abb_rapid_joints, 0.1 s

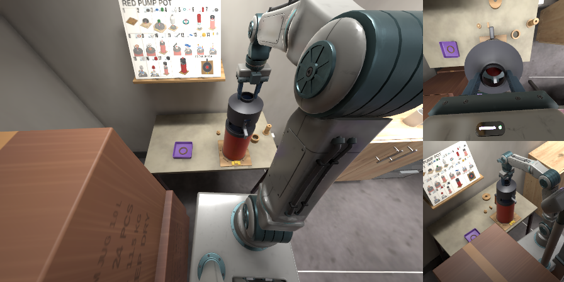R joints 1 9 4 98 0 74 -3, 498 23 1146, -1 0 -100, 10 -99 0, 58. Torso joints 510. Base. Head 2 54. Camera -4 153 1512, 58 2 -81, 4 -100 0
MoveAbsJ [0.9,8.5,4.2,97.8,-0.4,74.1,-2.6], vmax, fine, tool0;
g_MoveTo 57.9;
Set_torso [510.3];
Set_base [0.0,0.0,0.0];
Set_head [2.2,54.3];

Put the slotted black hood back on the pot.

MoveAbsJ [0.8,8.6,4.2,98.5,-0.4,73.3,-2.5], vmax, fine, tool0;
g_MoveTo 46.3;
Set_base [0.1,0.0,0.0];
